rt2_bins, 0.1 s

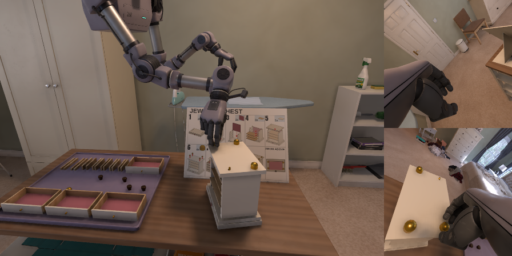R 513 -282 1030, -1 1 -100, -9 -100 -1, 25, tips 14 27 124, 22 66 125, 5 66 125, -11 40 60, -27 38 55. L 447 300 1191, 10 6 -99, -99 8 -10, 25, tips 15 -27 124, 22 -67 125, 5 -66 125, -13 -67 122, -32 -68 110. Base. Camera 646 -952 1329, -30 89 -35, 95 31 -2

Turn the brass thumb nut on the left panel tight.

0 128 129 128 128 127 169 188 128 128 128 128 128 128 128 128 128 128 128 128 128 128 128 128 128 128 128 128 128 189 128 128 128 128 128 128 128 128 128 128 128 128 128 128 128 128 128 128
